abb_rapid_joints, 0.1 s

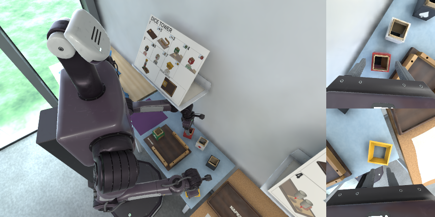R joints -24 -4 8 114 -13 -90 4, 326 -246 113, 0 0 -100, 0 -100 0, 32. L joints 5 -1 -9 83 -27 -75 -5, 493 99 87, 17 -15 -97, -66 -75 0, 82. Torso joints 922. Base. Camera 153 -397 1089, 17 57 -80, 95 -30 -1
T_ROB_R: MoveAbsJ [-23.6,-3.9,8.1,114.3,-13.3,-90.5,4.4], vmax, fine, tool0;
T_ROB_R: g_MoveTo 31.8;
T_ROB_L: MoveAbsJ [4.7,-0.9,-8.6,83.0,-27.3,-74.9,-5.3], vmax, fine, tool0;
T_ROB_L: g_MoveTo 82.2;
Set_torso [921.9];
Set_base [0.0,0.0,0.0];

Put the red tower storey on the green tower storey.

T_ROB_R: MoveAbsJ [-23.6,-3.9,8.1,114.2,-13.2,-90.5,4.4], vmax, fine, tool0;
T_ROB_L: MoveAbsJ [5.4,0.3,-10.3,79.2,-26.0,-71.4,-5.6], vmax, fine, tool0;
